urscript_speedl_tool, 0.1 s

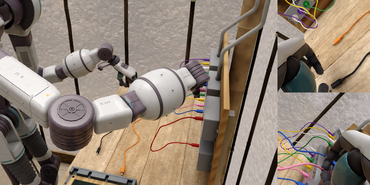R 253 615 1011, 27 92 28, 21 -34 92, 0, tips 25 47 133, 29 66 135, 9 54 83. L -48 824 1401, 12 98 18, -95 6 32, 12, tips 24 -36 133, 26 -81 135, 9 -55 93. Base. Camera 872, 0 52 85, 100 0 0

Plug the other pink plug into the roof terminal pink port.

speedl(in_tool([-0.028, -0.006, 0.005, 0.00, 0.00, 0.00]), a=5) # right
rq_move(255) # right
set_thumb([0.000, 0.000, 0.000]) # right
set_index([0.000, 0.000, 0.000]) # right
set_middle([0.000, 0.000, 0.000]) # right
speedl(in_tool([0.000, 0.000, 0.000, 0.00, 0.00, 0.00]), a=5) # left
rq_move(229) # left
set_thumb([0.000, 0.000, 0.000]) # left
set_index([0.000, 0.000, 0.000]) # left
set_middle([0.000, 0.000, 0.000]) # left
set_base([-0.004, 0.001, 0.00])
